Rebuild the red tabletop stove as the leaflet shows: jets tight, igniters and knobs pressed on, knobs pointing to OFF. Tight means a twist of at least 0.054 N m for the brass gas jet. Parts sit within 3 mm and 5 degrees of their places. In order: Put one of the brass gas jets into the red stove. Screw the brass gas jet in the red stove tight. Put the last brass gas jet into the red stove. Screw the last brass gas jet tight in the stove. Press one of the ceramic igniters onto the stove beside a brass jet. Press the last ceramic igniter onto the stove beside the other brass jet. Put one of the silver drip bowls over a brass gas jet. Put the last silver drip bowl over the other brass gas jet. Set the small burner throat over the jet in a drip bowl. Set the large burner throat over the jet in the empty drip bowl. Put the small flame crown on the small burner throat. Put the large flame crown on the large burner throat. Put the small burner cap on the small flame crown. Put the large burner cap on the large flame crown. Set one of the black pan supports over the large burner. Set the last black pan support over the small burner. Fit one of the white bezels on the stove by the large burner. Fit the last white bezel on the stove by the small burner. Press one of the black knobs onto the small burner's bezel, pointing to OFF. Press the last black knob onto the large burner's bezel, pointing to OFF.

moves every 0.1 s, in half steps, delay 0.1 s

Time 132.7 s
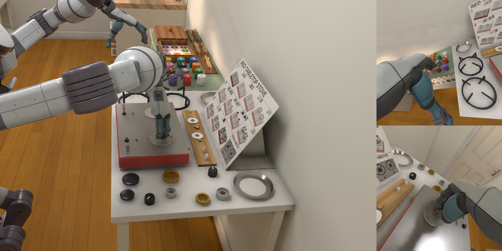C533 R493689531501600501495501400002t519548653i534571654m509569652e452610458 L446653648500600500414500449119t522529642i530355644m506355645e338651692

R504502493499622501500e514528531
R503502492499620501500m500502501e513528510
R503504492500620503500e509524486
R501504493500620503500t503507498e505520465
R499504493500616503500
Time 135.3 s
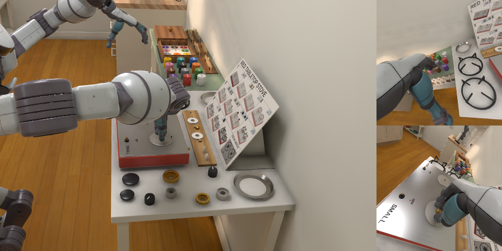C533 R493688530500600500485500599018t521539653i534577655m509577654e438607418 L446652648500600500414500449119t522529642i530355644m506355645e338651692

R507506501500384503500e566566581
R506504503497378503500
R501500504497376503500
R499500504496378501500e540520621
R499500504496378501500
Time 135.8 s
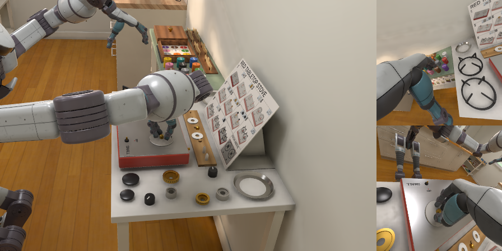C533 R494689530501600502406500534018t521539653i534577655m509577654e453619443 L446652648500600500414500449119t522529642i530355644m506355645e338651692

R501500504496376501500e516498602
R501502504496376501500
R499500504496378499500
R497498503497378497500e494474534
R497496503497376497500
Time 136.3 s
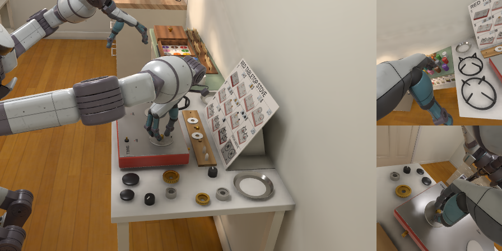C533 R494689531499600502429501430018t521539653i534577655m509577654e455618459 L446653648500600500414500449119t522529642i530355644m506355645e338651692

R497498500497376497500e486464489
R497500500497378497500
R497500500499378499500e482470448
R497500500499376499500
R497498500500376497500e474480408
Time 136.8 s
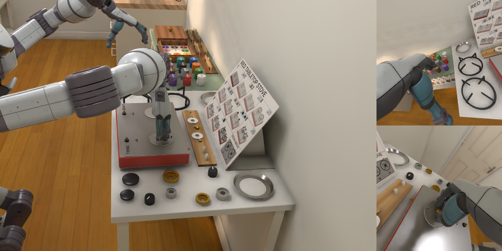C533 R493689531499600500533501405018t521539653i534577655m509577654e451610449 L446652648500600500414500449119t522529642i530355644m506355645e337651692

R496498499501378499500
R494498497503378500500e466508374
R496500496503378500500
R499500496504386499500e462536372
R499502496504396499500
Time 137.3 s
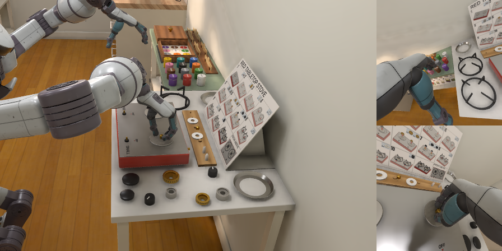C533 R493689530499600498599501488018t521539653i534577655m509577654e442613420 L446652648500600500414500449119t522529642i530355644m506355645e337651692

R500500497504404499500t501503500i500497500m500498500
R500500497504414501500t501504500i500495500m500496500e472542426
R500500497504422501500t500504500i500495500m500496500
R501500499504434501500t500504500i500494500m500496500
Rt500503500i500494500m500501500
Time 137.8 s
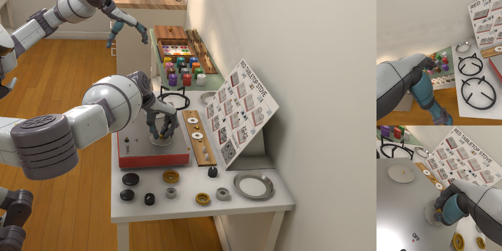C533 R493689530500600498582501558011t521542653i534573655m509574654e437621405 L446652648500600500414500449119t522529642i530355644m506355645e338651692

R500500500503494500500t500503500i500494500m500501500
R500500500503508500500t500504500i499499499
R500500500501518501500t500503499i499497498m500498499
R500502500500544500500t501506498i499496498m500496499e515520513
R501500501499568499500i499496499e531544526
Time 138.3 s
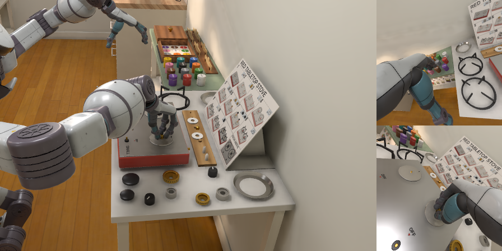C533 R493689530499600500579500562005t521546653i534568654m509574654e438625404 L446652648500600500414500449119t522529642i530355644m506355645e338651692

R501500501500582500500t501506498i499495499m500496499e539540546
R501500501500594500500t501508497m500496498
R500500503499602499500t501511497i498494498m500495498
R500500503496608499500t501512496i498493497e541458611
R501500501494610500500t501513496m500495498e537452623
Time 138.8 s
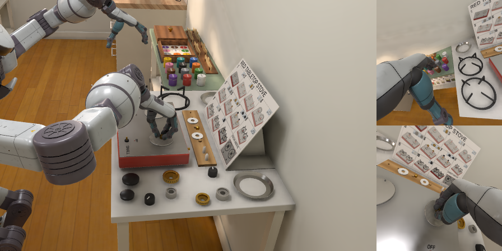C533 R493690530499600502599501484003t521547652i534567655m509572654e448626422 L446652648500600500414500449119t522529642i530355644m506355645e338651692

R503500500494614500500e529448626
R503502500496618501500t502514495i498492497m499494497e517440629
R503500497496622501500e514462615
R503500497496622501500e517496598
R503502497496622501500e512500581
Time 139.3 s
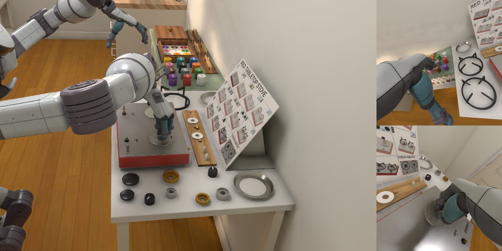C533 R493690531500600502532502405002t522546652i534567654m508570653e454617451 L446653648500600500414500449119t522529642i530355644m506355645e338651692

R501502496496622501500m500496499e504488569
R501500496499622501500e502494545
R501500496499622501500
R500502494500622503500
R500502494501620501500e503518466
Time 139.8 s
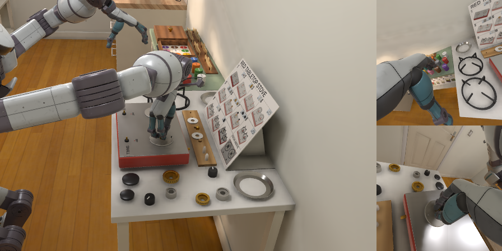C533 R494689531501600500437501422002t521546653i534566654m508570653e455617460 L446653648500600500414500449119t522529642i530355644m506355645e338651692

R499502496501620501500
R497502494501622501500e489502421
R497502494503624500500
R496502496503622500500e470488387
R496502496504622499500
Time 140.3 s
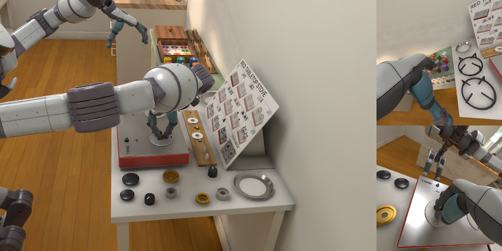C533 R494689530501600498406501534002t521546652i533566654m508570653e451618439 L446652648500600500414500449119t522529642i530355644m506355645e337651692

R497502497504622499500e446464382
R497502497504620499500
R496502499504614499500e431434419
R496502499506590497500
R496502499506548497500
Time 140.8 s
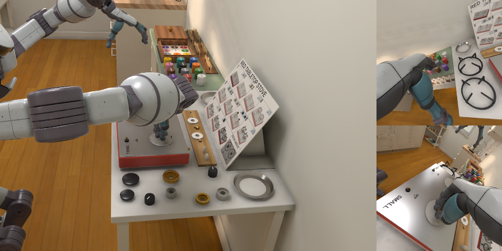C533 R493689530499600498485501599002t521547652i533566654m508572654e437604418 L446652647500600500414500449119t522529642i530355644m506355645e338651692

R499502499
hold
hold
R500502500500502500500t501508498i499497499m500496499
R500502500500506500500t500501500i500499500m500499500e500504494
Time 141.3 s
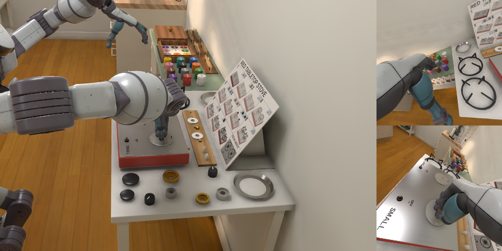C533 R493689530500600500497500600001t520547652i533566654m508572654e435602417 L446652648500600500414500449119t522529642i530355644m506355645e338651692

R499502501500506500500t500499500i500501500m500501500e500508492
R500502500500506500500e500508492
R500502500500508500500t501500500i500501500m500501500e499508490
R500500500500502500500t501499500i500502500m500501500e503516489
R500500500500478500500t501496500i500505500m500505500e518544490
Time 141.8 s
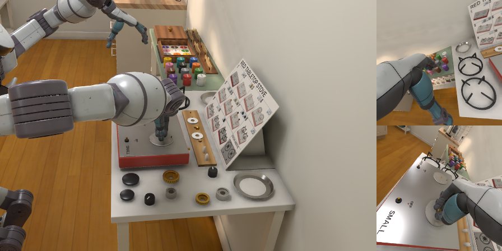C533 R493689530500600500504500600005t520545653i534567654m508574654e435605414 L446652648500600500414500449119t522529642i530355644m506355645e338651692

R503500500500452500500t501493500i501512500m500506500
R504502499500438500500t501495501i500510501m501506500
R504500501500428500500i500506500m501501500
R503500503499408501500i499501500m501498500
R501500504499388501500
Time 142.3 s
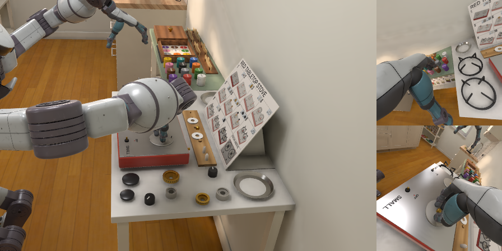C533 R493689529501600501454500589020t521538653i534578654m509580654e445619421 L446652647500600500414500449119t522529642i530355644m506355645e338651692

R501502504499378501500e553530616
R501500504496378501500e541506628
R501500504496382501500e530496622
R500500506496386501500t500502499m500498500
R501498504497384500500t500506500i500496500m500495500e512492589
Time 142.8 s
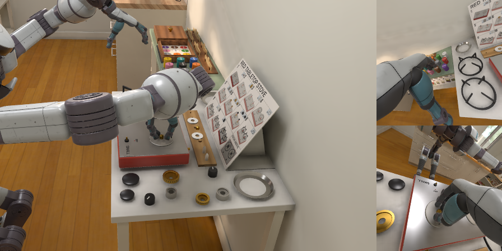C533 R494689530500600502400500502019t522539653i533578654m509578654e455624449 L446652648500600500414500449119t522529642i530355644m506355645e338651692

R500498503496390499500
R499498504496432499500i500496500m500495500e498480541
R499498504496480499500t499499500i500496500m500495500e497478525
R499500499497506500500i500496500m500498500e494478511
R500502497497518500500i500496500m500501499e494484503
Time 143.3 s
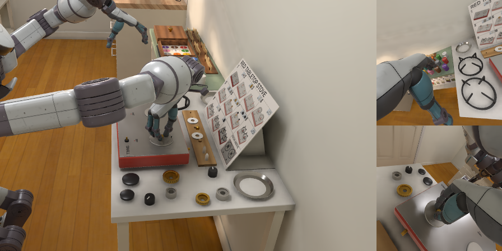C533 R493689531500600501416500445009t522542654i533572654m510571655e455619458 L446652648500600500414500449119t522529642i530355644m506355645e338651692

R501500499499554499500i500496500
R501500499499590499500i500496500m500501500e495504452
R501502496501608499500t500503499i500501500
R499502496503610500500t501509498i500498499m499497499
R499500496504610501500t502515496i499495498m499494498
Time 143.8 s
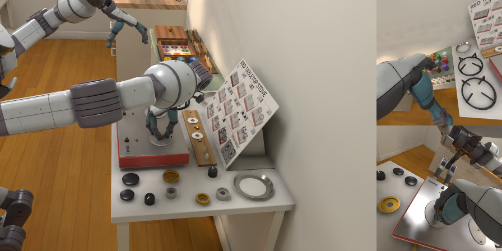C533 R494690530501600499400501499008t521542653i533568655m510573654e454619450 L446652648500600500414500449119t522529642i530355644m506355645e337651692

R500500497503612500500t502518494i499493497m499492496
R497500497503614500500
R496500499504614499500i499494498m499491497e446464393
R496500499504614499500t502515495
R496498499504608499500i498494498m500491497e433426434
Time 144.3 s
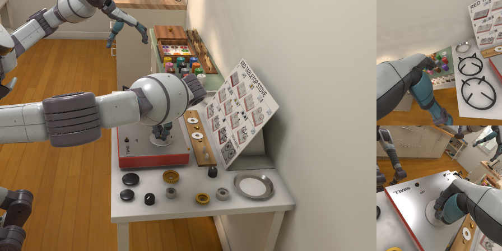C533 R494690530500600498456502590002t521547652i534566654m508571654e442611421 L446652647500600500414500449119t522529642i530355644m506355645e337651692

R497498500504570499500
R497500500504528499500
hold
hold
R500500500500502500500t501512496i499495498m500493497
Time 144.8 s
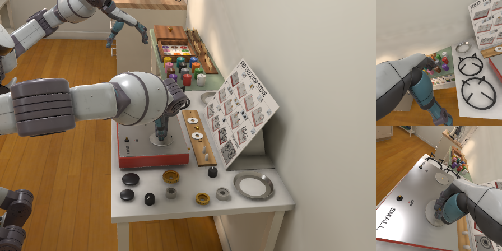C533 R493690530500600500497500600002t521547652i533566654m509572654e435603416 L446652648500600500414500449119t522529642i530355644m506355645e338651692

R500500500500506500500t500504499i500498500m500497499e499504493
R499500499500508500500t500499500i500501500m499500500e500510489
R499500499500508500500m500501500e499510487
R500500500500506500500t500499500e499508490
R499500501500498500500i500501500m500501500e504516493
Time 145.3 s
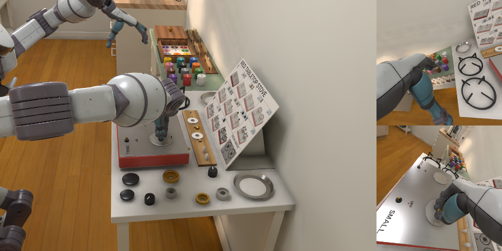C533 R493690530500600500503500600005t521545653i534568654m509573655e435605414 L446652648500600500414500449119t522529642i530355644m506355645e338651692

R500500500500462500500t500497500i500503500m500502500
R503500500500424500500t501494500i500509500m500506499
R506502500499398501500
R504502501499384501500e561554588
R501500504499378501500m500500501
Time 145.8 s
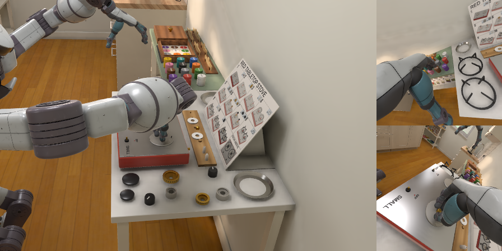C533 R493689529501600500448500585018t522539653i534576654m509579654e446620423 L446652647500600500414500449119t522529642i530355644m506355645e338651692

R500498506497378503500i500501501
R501500504496378501500m500498500e541516625
R501500504496378501500t500499500i500501500
R500498506496378501500t500503501i500497500m500496500
R500500506494378500500i500495500m500495500e509492584
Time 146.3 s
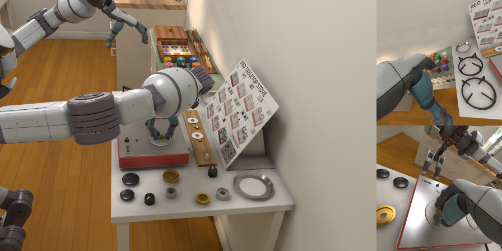C533 R494690530500600502400500491019t522538653i534578655m509578654e456625450 L446652648500600500414500449119t522529642i530355644m506355645e338651692

R501498504496410499500t500504500m500495500
R500498503496464499500t499505500i500494500m500495500e497478528
R500500500496500499500t499505500i500494500m500495500e494476514
R499500499497510500500t499500500i500494500m500495500e493478507
R499502499500538500500i500494499m500500499
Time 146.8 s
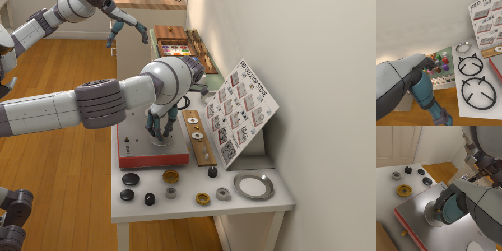C533 R494689531500600501416500446007t521543654i534570655m509571655e456621458 L446652648500600500414500449119t522529642i530355644m506355645e337650692

R501502499500578500500t501510497i499497498m500497498e495498463
R501502496500604500500t502517495i499496498m500495497
R500502494500612500500t503521493i498494497m499492496
R499500496503614500500t504519494
R497500497503614500500
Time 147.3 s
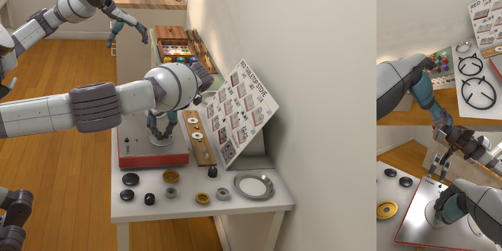C533 R494690530501600499401501511003t519545653i534567654m509570654e454620447 L446652648500600500414500449119t522529642i530355644m506355645e337651692

R496500496503614500500
R496500499504614499500t507517495m500491497
R496500499504614499500
R496500499504612499500e434436422
R497502500504586499500m499489495
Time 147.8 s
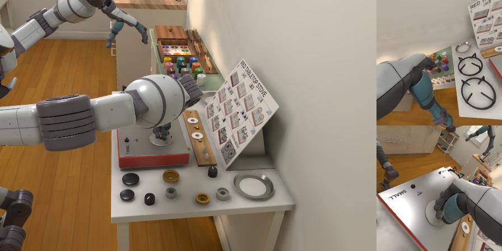C533 R493689530500600498459502591001t518547653i533565653m509572655e443614421 L446652647500600500414500449119t522529642i530355644m506355645e337651692

R497502500504542499500t508515495i499497499m499487494
hold
hold
hold
R500504503500504500500t503507498i499500500m500493497
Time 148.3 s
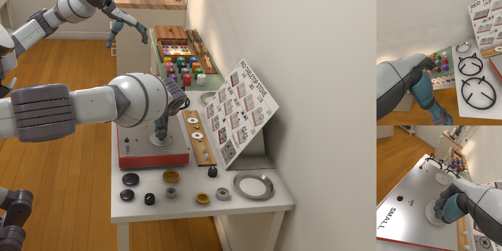C533 R493689529500600500497500600000t520548652i533562652m509572656e436605415 L446652648500600500414500449119t522529642i530355644m506355645e338651692

R500504503500506500500t499500500i500499500m500499500e500506494
R501504501500508500500t498499500i500501500m500501500e502512490
R500504500500508500500e500512489
R500504500500506500500t500500499i500503500m500501499e499508490
R501504501500500500500t500499500e504516493
